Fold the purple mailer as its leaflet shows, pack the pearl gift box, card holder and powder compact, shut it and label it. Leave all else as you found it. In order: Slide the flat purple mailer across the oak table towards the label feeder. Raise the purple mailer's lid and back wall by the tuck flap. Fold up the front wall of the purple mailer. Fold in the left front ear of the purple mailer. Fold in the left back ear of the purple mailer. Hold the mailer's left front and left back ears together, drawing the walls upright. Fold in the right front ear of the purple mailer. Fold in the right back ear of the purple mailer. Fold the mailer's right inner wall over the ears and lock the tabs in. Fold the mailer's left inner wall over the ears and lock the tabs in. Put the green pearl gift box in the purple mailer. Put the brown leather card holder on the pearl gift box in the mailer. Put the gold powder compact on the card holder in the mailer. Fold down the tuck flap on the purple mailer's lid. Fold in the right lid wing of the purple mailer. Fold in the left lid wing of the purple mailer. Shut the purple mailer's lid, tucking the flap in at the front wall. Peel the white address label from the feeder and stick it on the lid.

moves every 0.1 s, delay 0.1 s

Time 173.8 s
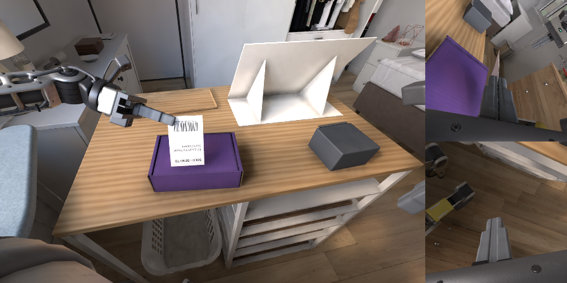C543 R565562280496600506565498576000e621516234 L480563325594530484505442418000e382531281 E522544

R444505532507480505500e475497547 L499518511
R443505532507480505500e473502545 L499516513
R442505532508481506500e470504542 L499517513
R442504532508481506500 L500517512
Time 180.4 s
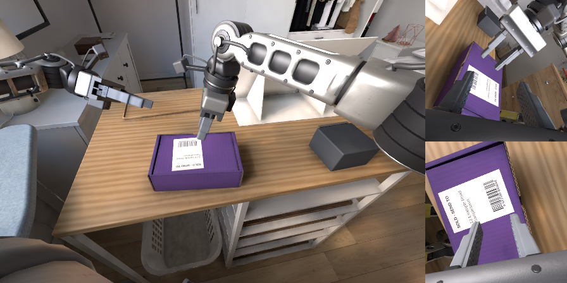C543 R499574333470595499507503600049e564527281 L462558340594530485505443418070e383531282 E522544

R552486487496513498500 L500500500500500500500
R552485487495514498500
R552485487495514498500
R552486487496513498500
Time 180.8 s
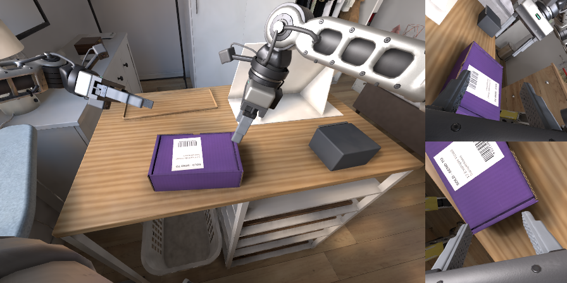C543 R518568328472596499525508597070e580524276 L462558340594530485505443418070e383531282 E522544

R552486488496513498500
R548486488496512499500
R529491492497508499500
R510497498
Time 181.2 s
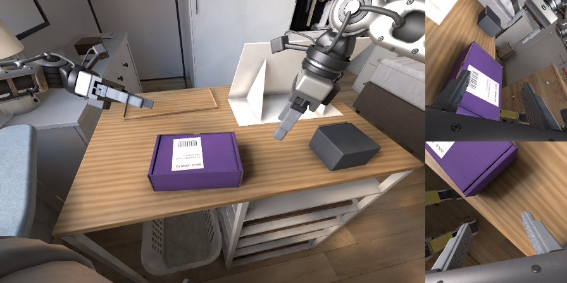C543 R540562322474597499543512589070e597521266 L462558340594530485505443418070e383531282 E522544

hold
hold
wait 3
L499499500
hold
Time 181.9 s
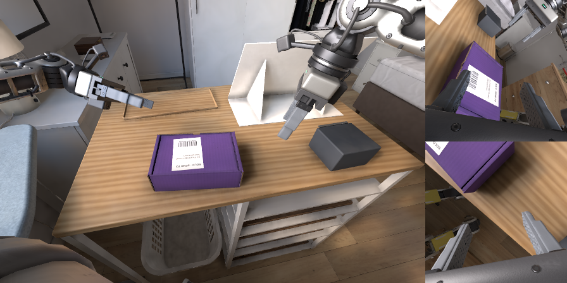C543 R540562322474597499543513589070e597521267 L462558340594530485505443418070e383531282 E522544

L500500500
hold
hold
hold
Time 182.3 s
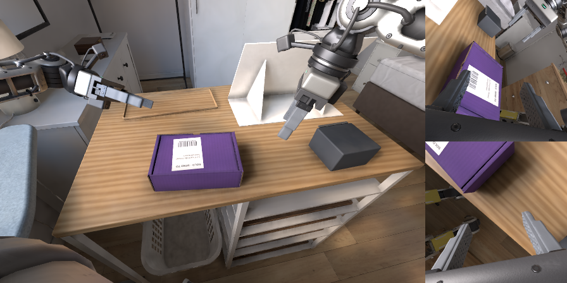C543 R540562323474597499543513589070e597521267 L462558340594530485505443418070e383531282 E522544

hold
hold
hold
hold
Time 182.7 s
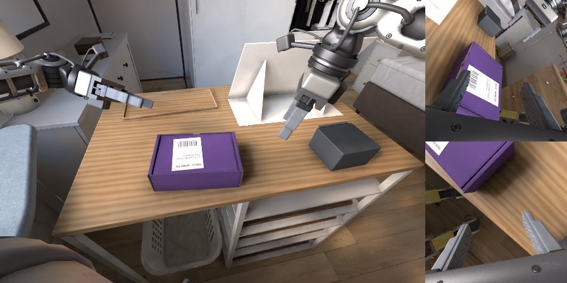C543 R540562323474597499543513589070e597521267 L462558340594530485505443418070e383531282 E522544

done
